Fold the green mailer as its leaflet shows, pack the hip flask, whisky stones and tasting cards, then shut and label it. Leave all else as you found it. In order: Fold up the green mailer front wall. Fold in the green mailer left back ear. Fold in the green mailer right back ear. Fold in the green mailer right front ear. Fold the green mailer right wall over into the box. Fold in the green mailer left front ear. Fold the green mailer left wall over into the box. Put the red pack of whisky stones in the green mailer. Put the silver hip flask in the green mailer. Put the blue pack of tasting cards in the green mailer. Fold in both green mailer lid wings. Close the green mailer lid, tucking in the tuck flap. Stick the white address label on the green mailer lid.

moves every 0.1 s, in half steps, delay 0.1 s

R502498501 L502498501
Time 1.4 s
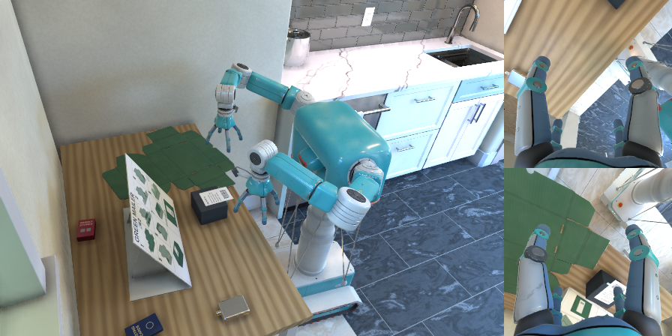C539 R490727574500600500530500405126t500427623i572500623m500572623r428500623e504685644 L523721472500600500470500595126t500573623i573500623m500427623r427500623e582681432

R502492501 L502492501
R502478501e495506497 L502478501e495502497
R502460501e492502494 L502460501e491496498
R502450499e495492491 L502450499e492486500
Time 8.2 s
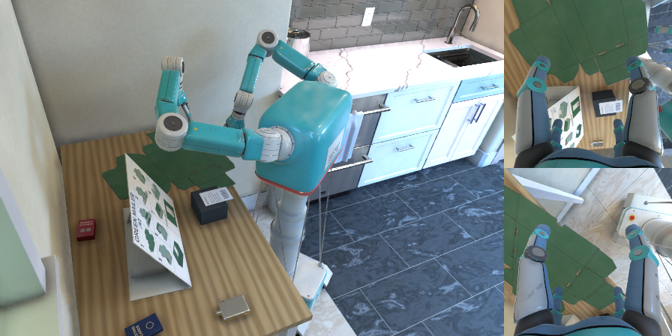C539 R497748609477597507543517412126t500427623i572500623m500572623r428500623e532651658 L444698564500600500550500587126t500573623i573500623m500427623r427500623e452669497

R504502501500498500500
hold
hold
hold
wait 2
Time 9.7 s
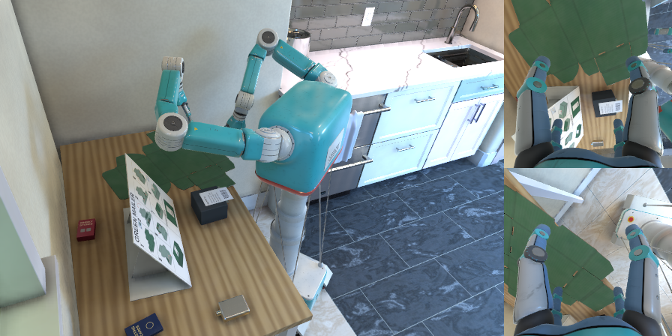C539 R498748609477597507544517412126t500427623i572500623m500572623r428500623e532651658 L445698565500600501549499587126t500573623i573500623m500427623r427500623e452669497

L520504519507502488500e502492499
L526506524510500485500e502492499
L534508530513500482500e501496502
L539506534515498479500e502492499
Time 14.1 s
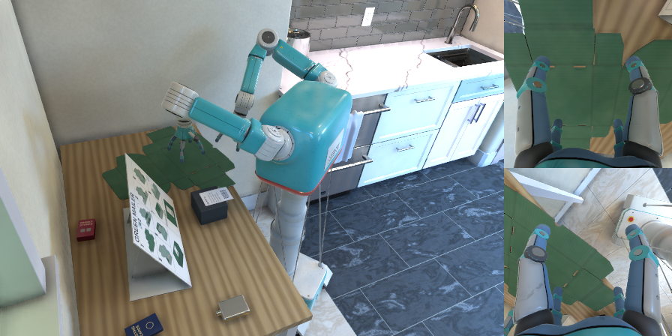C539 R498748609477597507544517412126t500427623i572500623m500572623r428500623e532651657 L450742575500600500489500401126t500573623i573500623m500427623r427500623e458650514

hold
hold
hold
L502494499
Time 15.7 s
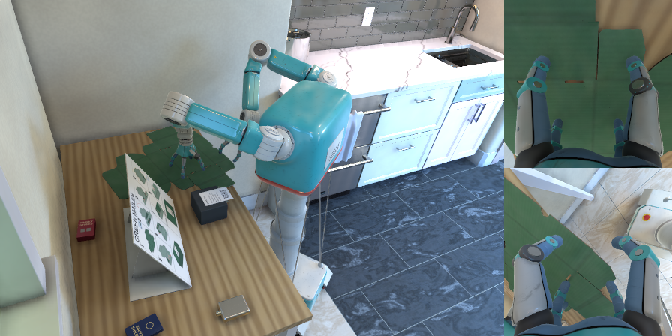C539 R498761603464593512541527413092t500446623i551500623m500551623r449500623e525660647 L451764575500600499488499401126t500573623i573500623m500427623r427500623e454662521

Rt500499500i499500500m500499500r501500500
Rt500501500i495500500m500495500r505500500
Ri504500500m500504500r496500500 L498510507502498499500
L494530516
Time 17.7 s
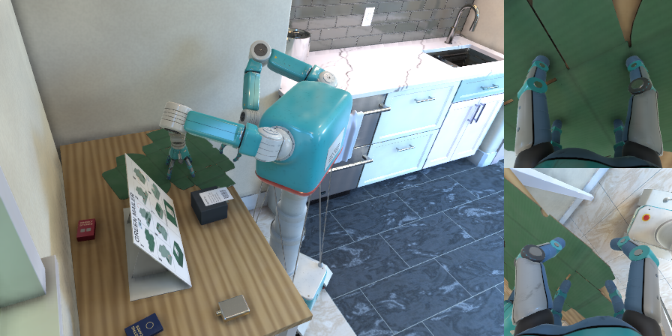C539 R498761603464593512542527413086t500450623i549500623m500549623r451500623e525660647 L442770578499600501443500418126t500573623i574500623m500426623r427500623e452672522

L496508501499526496500t500498501m500506502
L497508503499526498500r502500501
L499508504498526499500e501508510
L499508504498526499500t500497501i498500501m500504501e501508510
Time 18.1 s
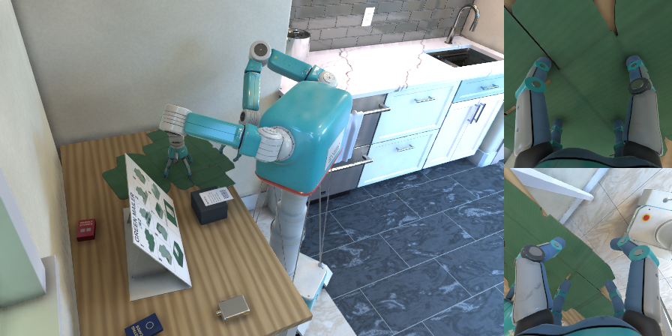C539 R498761603464593512542527413086t500450623i549500623m500549623r451500623e525660647 L441770579500600501432501427126t500574623i571500623m500428624r427500623e452673521

L502510506499526498500e500510508
L504510505499528498500i499500501m500503501
L506510507498528499500m500502501
L506510507498528499500t500497501r503500501
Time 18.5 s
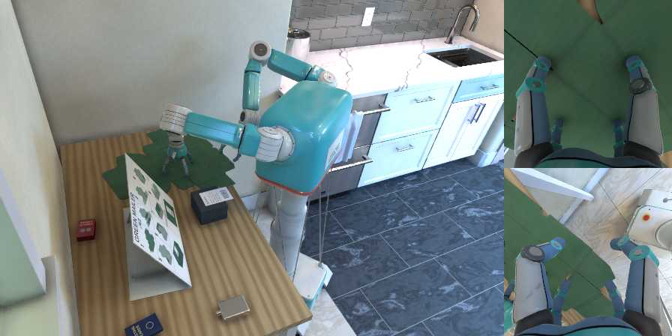C539 R498761603464593512541527413086t500450623i549500623m500549623r451500623e525660647 L440770581500600501421501439126t500573623i572500623m500429624r427500623e452674523

L506510507498526499500i498500501m500501500
L508510506498526499500m500500501r502500500
L508510506498520499500m500500501r502500500
L507510502498512499500m500499500
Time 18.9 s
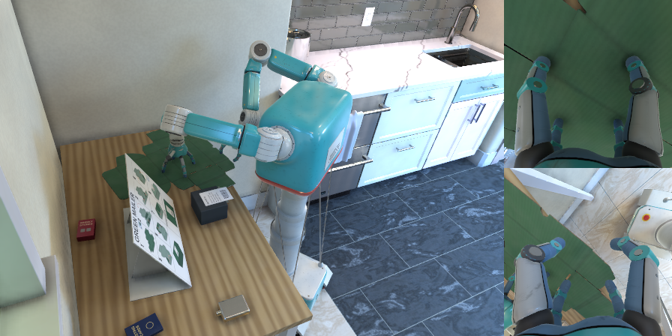C539 R498761603464593512542527413086t500450623i549500623m500549623r451500623e525660647 L440770583500600501412500453126t500573623i573500623m500429624r428500623e452675524

Lt500497501
L508510498
Lr501500501
Re500516513 Lm500498499
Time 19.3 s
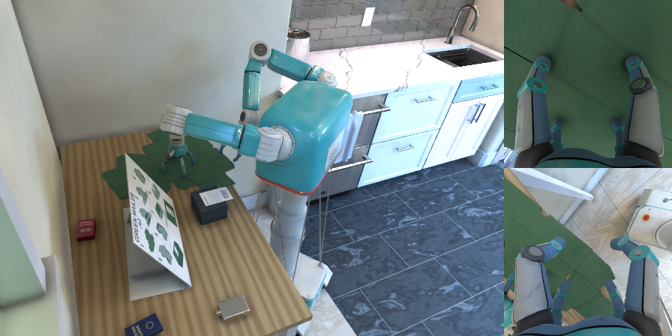C539 R498761603464593512542527413086t500450623i549500623m500549623r451500623e525660647 L440770583500600501411500454126t500573623i572500623m500429624r428500623e452676524

Re500546542
Re502568556 Li499500501m500498499
Re504574551 Lm500498499
R499498498e507576546 Le499510504
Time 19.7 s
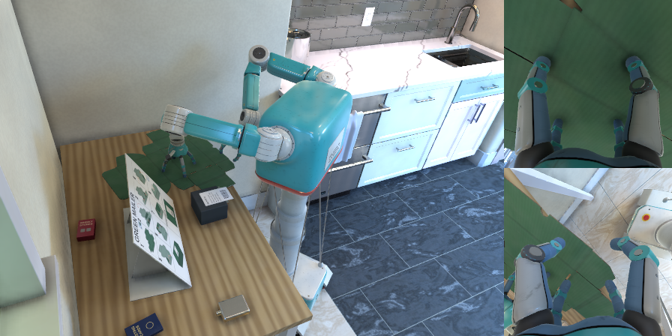C539 R498761603465593512542527413086t500450623i549500623m500549623r451500623e525672657 L440770583500600501411500455126t500573623i573500624m500428623r427500623e452675524

Re510576541
Re513580536 Li499500500
R500498500e517586530 Le504502507
Re519586524
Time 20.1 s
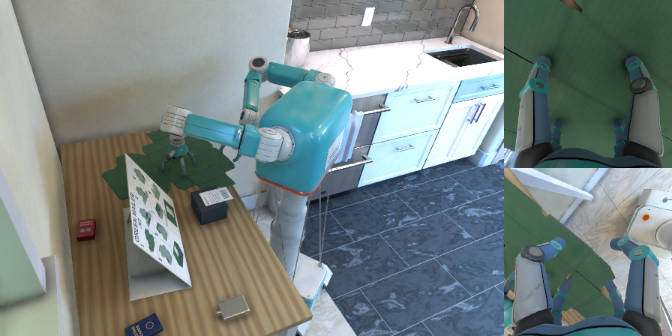C539 R498761603465593512541527413086t500450623i549500623m500549623r451500623e527685663 L440770583499600501411500455126t500573623i572500624m500427623r427500623e452676524

Re520580517 Li499500500
R495498504500490500500e520556517 L506498498
R488498508500474500500 L502480499r502500501
R483498513499464502500 L494472514
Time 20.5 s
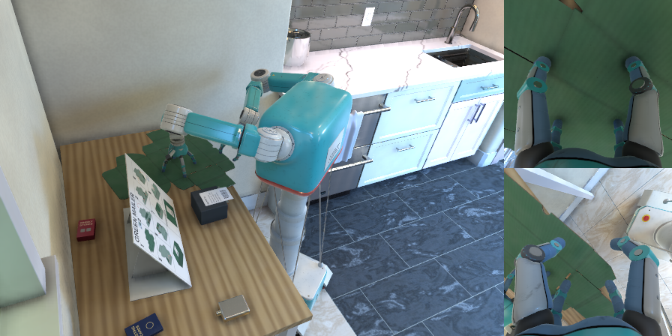C539 R497761603465593510546526415086t500450623i549500623m500549623r451500623e531701667 L441769583500600500411500455126t500571623i572500623m500427623r427500623e452675524

R482498511499460502500 L481474537t500501500i501500500m500501500r500500501
R483498513500460500500 L474486553r499500500
R481500514500462500500 L470496563t500502499
R481498512500462500500 L469498565
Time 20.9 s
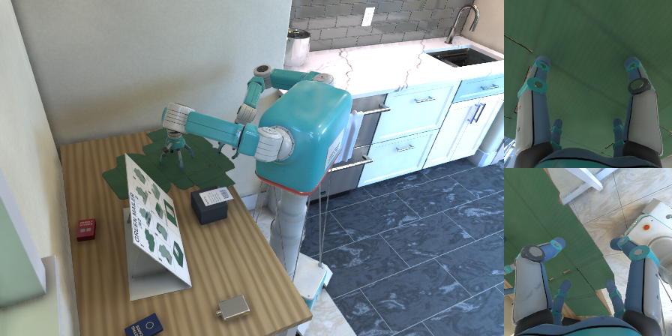C539 R492762606463593498571527434086t500450623i549500623m500549623r451500623e535697674 L435766593501600500410500456126t500572624i573500623m500428623r428500624e454678532

R482498511500460500500 L469498565
R482498511500460500500 L478506552
R482498511498462501500 L487516533
R481498512498462501500 L493524512
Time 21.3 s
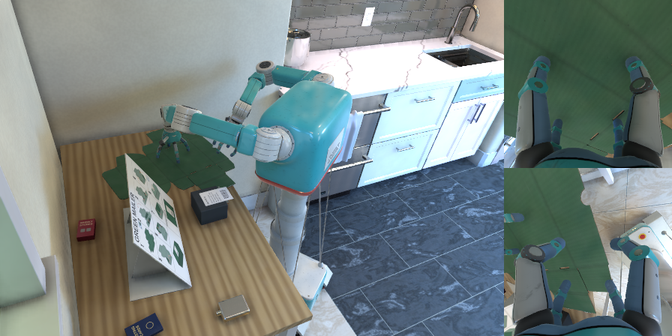C539 R489762608465593488585526455086t500450623i549500623m500549623r451500623e537695677 L431767604501600499410501456126t500572623i573500623m500428623r428500624e458685542

R481498512501460502500 L499526502502500501500e505518511
R482506511501464502500 L500518500
R487518512500468500500 L501516498
R490530509500478500500
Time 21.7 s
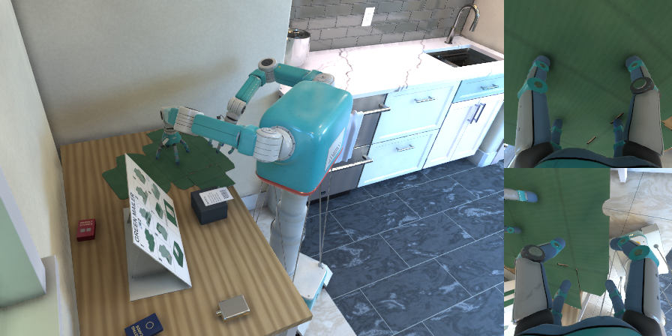C539 R485764611470593478595527482086t500450623i549500623m500549623r451500623e539693680 L430770605499600501410500455126t500573623i574500623m500427623r427500623e459688545

R495538504500490500500 Lr500500499
R495536497 Lm500500501
R492530494 Lt500499501i498500500
R489514491
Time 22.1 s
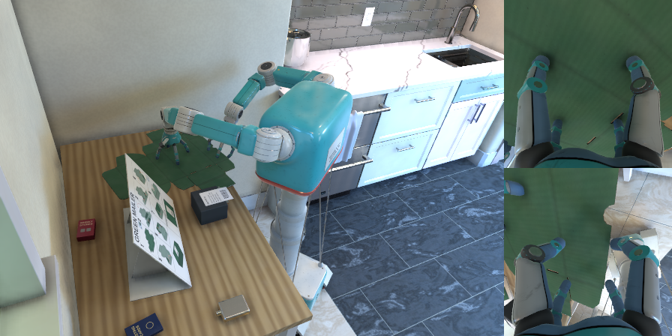C539 R484771611471593477595527486086t500450623i549500623m500549623r451500623e539698679 L430770605499600501410500456126t500573623i574500623m500427623r427500622e459688545

R486496489
R486480489 Li498500501
R487468491 Lr500500501
R485458490 Li497500501
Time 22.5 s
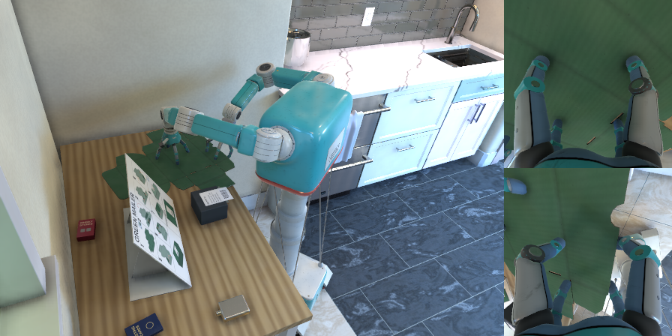C539 R482769609471593477595526486089t500450623i551500623m500552623r451500623e537697677 L430770605499600501410500456126t500574623i574500622m500427623r427500622e459688545

R482454489 Lr500500501
R476452482m500497500 Lt500498501i497500501
R471454477i497500500m500496500
R463458473i496500500
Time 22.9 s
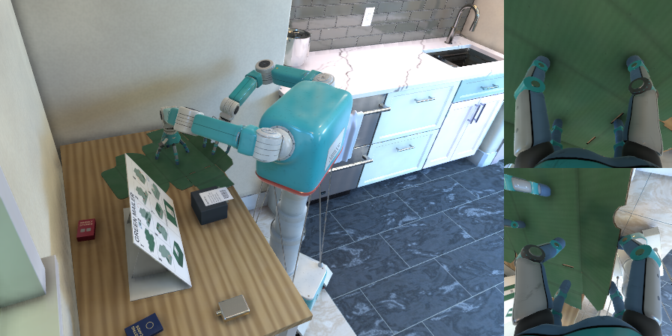C539 R479761607471593477595526485089t500450623i552500623m500552623r451500623e536693676 L429770605499600501410500456126t500574623i573500623m500427623r427500623e459688545

R459462468m500495501 Lt500497501i497500502
R456468463i495500501
R453476461 Lr501500501
R451486460i494500501m500495500
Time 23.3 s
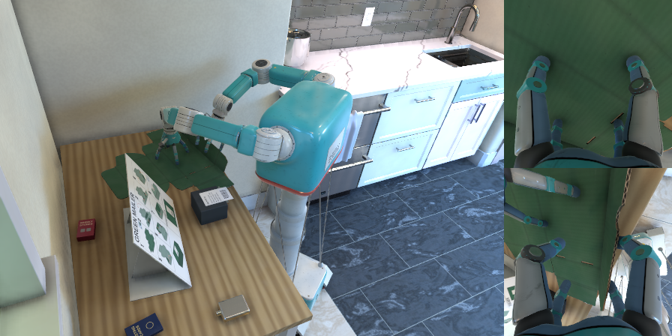C539 R471755601471593477595526486088t500450623i552500623m500551623r451500623e531690669 L429770605499600501410500456126t500574623i573500623m500427623r427500623e459688545

R450498458 Lt500497501r502500500
R453510460i493500500
R456522463 Lm500501500
R467520474i492500500
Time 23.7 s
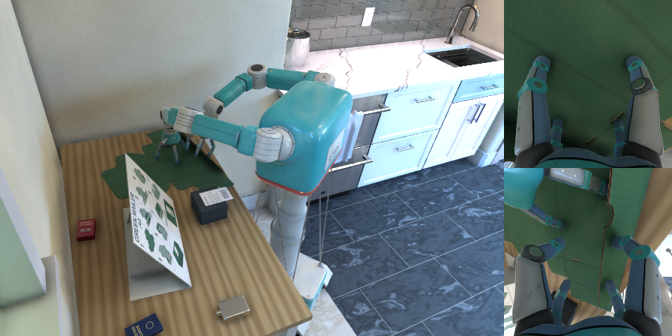C539 R460757592471593477595526486085t500450623i552500623m500548623r451500623e524693655 L429770605500600501410500456126t500574623i573500623m500427623r427500623e459688545

R483510486 Lt500496502
Ri492500500 Lr502500501
Rm500498500 Lm500501500
Rm500496500r501500500
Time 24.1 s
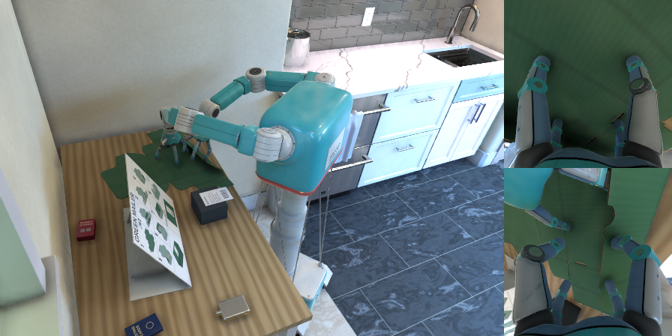C539 R458758591471593478595526486085t500450623i551500623m500549623r451500623e523693653 L429770605499600501410500456126t500574623i573500623m500427623r427500623e459688545

R506488505498498501500t500509500i489500500m500490500r509500500e501486510
R520464519501498498500t500511500i487500500m500488500r512500500
R525446536504500493500t500511500i487500500m500488500r512500500 Lt500495501
R520440546509500487500t500512500i501500500m500488500r512500500 L506514498i496500501
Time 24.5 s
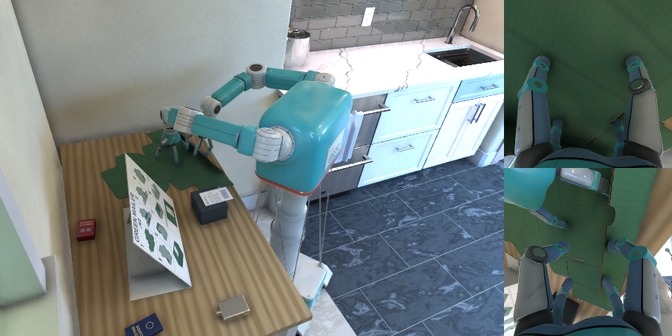C539 R462752595473594479596524486066t500460623i541500623m500539623r461500623e525688657 L429770605499600501410499456126t500573623i573500623m500427623r427500623e459688545

R509452554511498486500t500512500i504500500m500488500r512500500 Lt500495502r503500502
R498474559507498490500t500502500i496500500m500498500r502500500
R494490564504500493500t500509497i479500496m500487496r513500496
R492496565505500494500t500504500i496500500m500496500r504500500 Lm500501501
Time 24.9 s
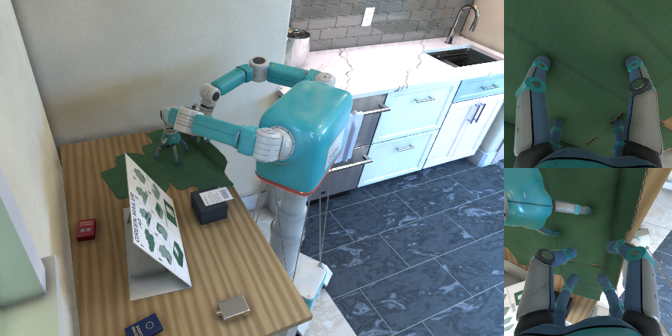C539 R463745605481597484598518488049t500468623i541500623m500531623r469500623e526684661 L429770605499600501410500456126t500573623i573500623m500427623r427500623e459688545

R490498565505500494500i494500500
R491498563505500494500t500501501i498500502 Li496500502
R491506561505500494500i496500501
R491516555505500496500i496500500 Lr503500501
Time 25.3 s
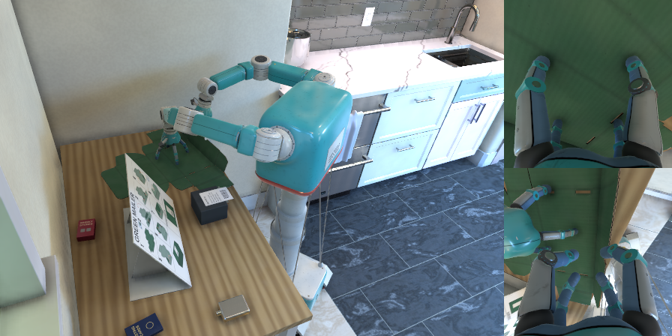C539 R461745619484598488598514488040t500473623i531500623m500526623r473500623e528684666 L429770605499600501410500456126t500573623i573500623m500427623r427500623e459688545

R493518540503500497500i496500500
R495508518
hold
Lt500495501
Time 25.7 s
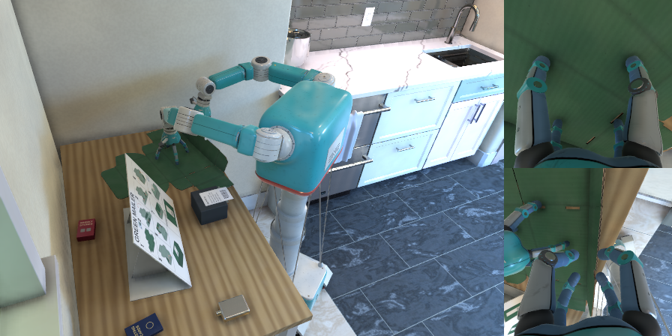C539 R460748626487599489599512489040t500473623i527500623m500527623r473500623e529686667 L429770605499600501410500456126t500573623i573500623m500427623r427500623e459688545

Li495500502
Lr503500501
hold
R498500501 Lt500495502
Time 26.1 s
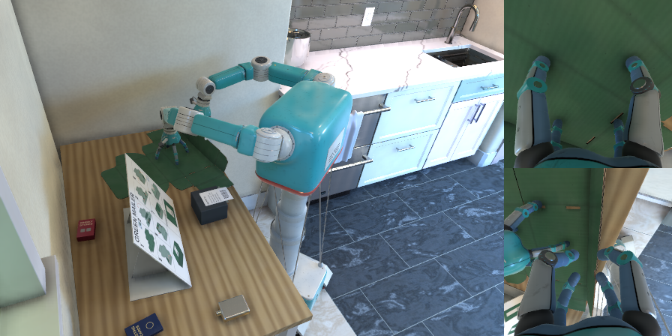C539 R460748626486599489599512489040t500473623i527500623m500527623r473500623e529686667 L429770605499600501410500456126t500573623i573500623m500427623r427500623e459688545

Lm500502501
hold
R500498500
hold
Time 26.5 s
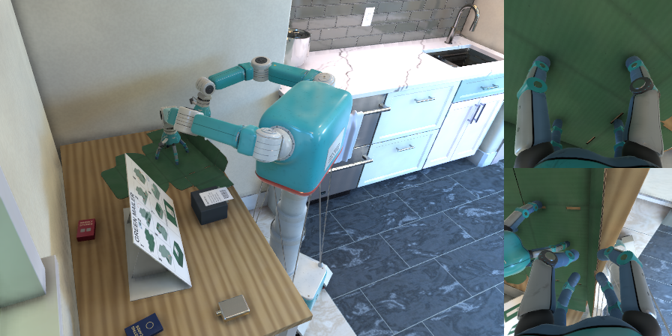C539 R460748626486599489599512489040t500473623i527500623m500527623r473500623e529686667 L429770605499600501410500456126t500573623i573500623m500427623r427500623e459688545

R502500501499502502500
R511504509491502511500e523500537 Li495500502
R519510515485504519500
R519516515483504522500 Lr504500501
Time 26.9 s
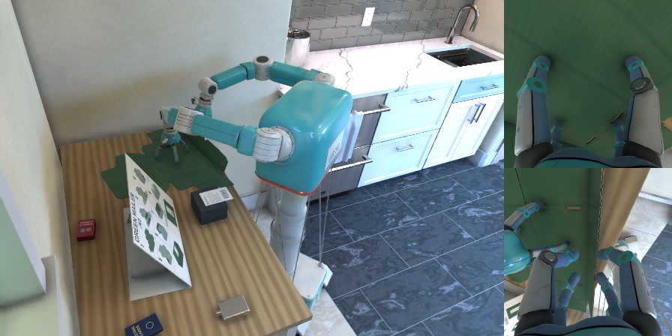C539 R461749627481597485598517487040t500473623i527500623m500527623r473500623e531686670 L429770605499600501410500456126t500573623i573500623m500427623r427500623e459688545

R513522509486502517500 Lt500495502
R502526499492500509500
R492530494497500503500
R489534491
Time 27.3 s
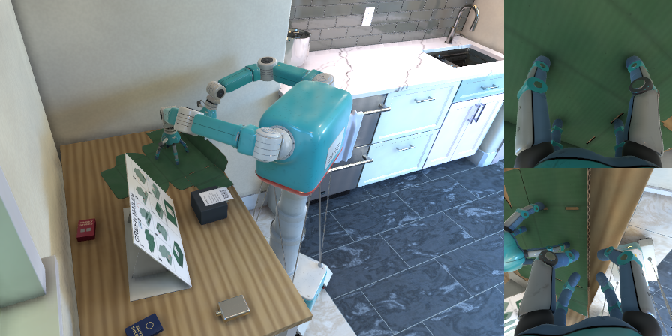C539 R462755628471593478595526484040t500473623i527500623m500527623r473500623e537691678 L429770605499600501410500456126t500573623i573500623m500427623r427500623e459688545

R488534493
R489534491
R490530493 Lr503500502
R494518495 Li494500502
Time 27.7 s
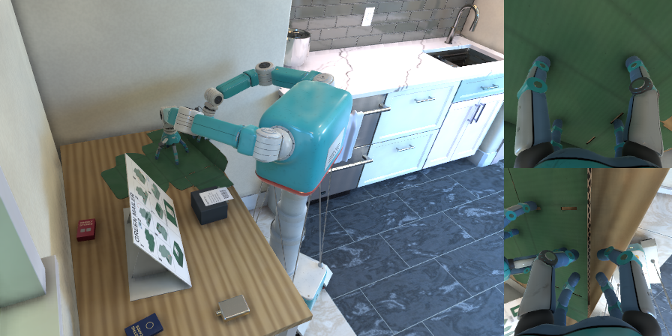C539 R460762626471593478595526484040t500473623i527500623m500527623r473500623e536695676 L429770605499600501410500456126t500573623i573500623m500427623r427500623e459688545

hold
hold
Rt500501500i499500500m500499500r501500500 L506512498t500495503
Rt500505500i495500500m500495500r505500500 L506496498
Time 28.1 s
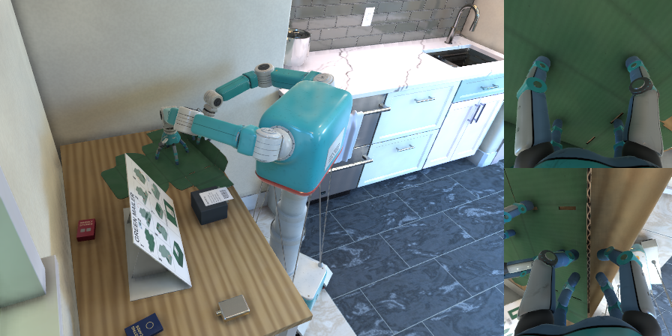C539 R460764626471593478595526484040t500474623i526500623m500526623r473500623e535697674 L429770605499600501410500456126t500573623i573500623m500427623r427500623e459688545

L505476496m500502501
R500496500t500505500i495500500m500495500r505500500 L504454491t500496501i498500501m500501500r503500501
Rt500505500i494500500m500495500r505500500 L500438479t500501499i503500499m500499500r499500500
Rt500505500i495500500m500495500r505500500e500500500 L497436459t500504498i504500498m500499499r498500499e483444457
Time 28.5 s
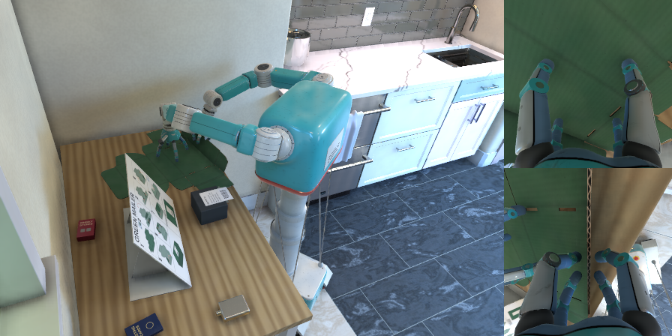C539 R460763626471593478595526484028t500480623i521500623m500521623r479500623e535697674 L430762603500600501410500456126t500568625i569500625m500429624r430500624e457682541

Rt500505500i494500500m500495500r505500500 L492438444t500504498i504500499
Rt500505500i494500500m500495500r505500500 L492440436i503500499
Rt500505500i494500500m500495500r505500500 L495444439r499500499
Rt500505500i494500500m500494500r506500500 L499464461m500499500
